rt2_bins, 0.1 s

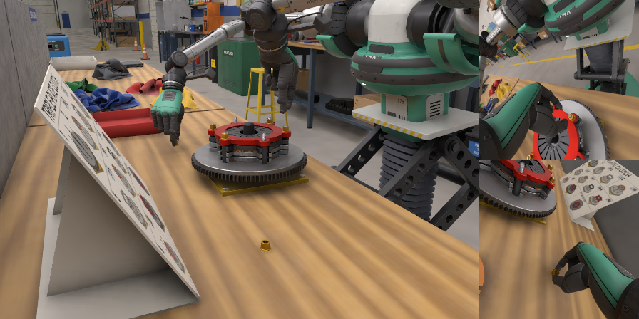R 560 -256 26, 0 0 -100, 50 87 0, 1, tips 14 37 124, 16 59 125, 7 45 63, -10 43 55, -22 42 51. L 378 40 164, 0 0 -100, 68 74 0, 12, tips 15 -27 125, 16 -66 125, 6 -43 75, -10 -40 66, -21 -39 60. Base. Camera 796 820 342, -35 -88 -32, -93 37 -1

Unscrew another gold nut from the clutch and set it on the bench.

0 128 128 126 128 128 128 254 128 128 128 128 128 128 128 128 128 128 128 128 128 128 128 128 128 126 128 128 103 222 128 128 128 128 128 128 128 128 128 128 128 128 128 128 128 128 128 128
